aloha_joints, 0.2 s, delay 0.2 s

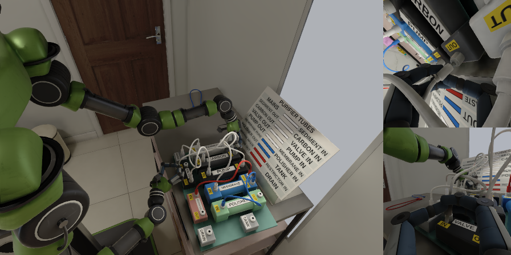R joints -27 -23 103 114 -44 -36, 439 39 965, 87 44 25, 44 -90 5, 0, tips 0 -7 125, 12 -2 124, -12 13 131. L joints -6 44 55 20 -72 -126, 733 1 959, -12 -77 -63, 76 33 -55, 0, tips 0 1 122, 12 -13 133, -12 3 125. Torso joints 628. Base. Camera 250 -514 1757, 30 65 -70, 91 -41 1
[-0.113, 0.760, 0.964, 0.351, -1.262, -2.206, 0.00, 0.000, 0.001, 0.122, 0.012, -0.013, 0.133, -0.012, 0.003, 0.125, -0.470, -0.400, 1.800, 1.987, -0.773, -0.621, 0.00, 0.000, -0.007, 0.125, 0.012, -0.002, 0.124, -0.012, 0.013, 0.131, 0.628, 0.000, 0.000, 0.000]

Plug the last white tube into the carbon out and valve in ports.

[-0.108, 0.768, 0.930, 0.361, -1.241, -2.221, 0.00, 0.000, -0.014, 0.113, 0.012, 0.013, 0.116, -0.012, 0.014, 0.118, -0.470, -0.397, 1.799, 1.984, -0.773, -0.617, 0.00, 0.000, 0.010, 0.111, 0.012, -0.008, 0.119, -0.012, -0.010, 0.117, 0.627, 0.000, 0.000, 0.000]
